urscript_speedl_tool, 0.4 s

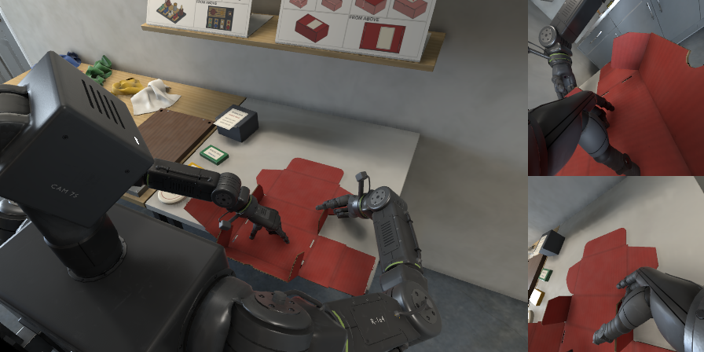R 108 756 668, -93 33 16, 34 61 71, 52, tips 13 -5 105, 13 83 106, 5 37 63, -8 34 56, -18 33 50. L -45 807 598, 4 100 0, -98 4 19, 63, tips 11 14 101, 13 -87 104, 5 -36 62, -8 -34 56, -18 -33 50. Base. Camera 817, -5 69 73, 100 8 0

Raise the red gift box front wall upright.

speedl(in_tool([-0.001, 0.002, 0.000, 0.00, 0.00, 0.00]), a=5) # right
rq_move(91) # right
set_thumb([0.000, 0.000, 0.000]) # right
set_index([0.000, 0.000, 0.000]) # right
set_middle([0.000, 0.000, 0.000]) # right
set_ring([0.000, 0.000, 0.000]) # right
set_little([0.000, 0.000, 0.000]) # right
speedl(in_tool([0.000, 0.000, 0.000, 0.00, 0.00, 0.00]), a=5) # left
rq_move(104) # left
set_thumb([-0.001, 0.000, -0.002]) # left
set_index([0.000, 0.000, 0.000]) # left
set_middle([0.000, 0.000, 0.000]) # left
set_ring([0.000, 0.000, 0.000]) # left
set_little([0.000, 0.000, 0.000]) # left
set_base([0.000, 0.000, 0.000])
